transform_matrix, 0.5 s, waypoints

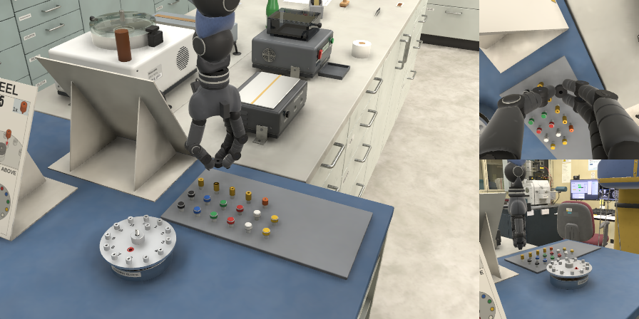R 827 -175 71, 0 0 -100, -65 -76 0, 12, tips 0 -18 176, 15 15 178, -15 17 178. Base. Camera 491 667 659, 27 -79 -55, -95 -32 0
matrix: 0.757 -0.654 0.000 0.827 -0.654 -0.757 0.003 -0.175 -0.002 -0.002 -1.000 0.071; gripper: 0.012; thumb: 0.000 -0.018 0.176; index: 0.015 0.015 0.178; middle: -0.015 0.017 0.178
base: 0.000 0.000 0.000

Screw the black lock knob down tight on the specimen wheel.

matrix: 0.994 -0.106 -0.003 0.815 -0.106 -0.994 -0.001 -0.068 -0.003 0.001 -1.000 0.099; gripper: 0.000; thumb: 0.000 -0.007 0.172; index: 0.015 0.007 0.175; middle: -0.015 0.009 0.175
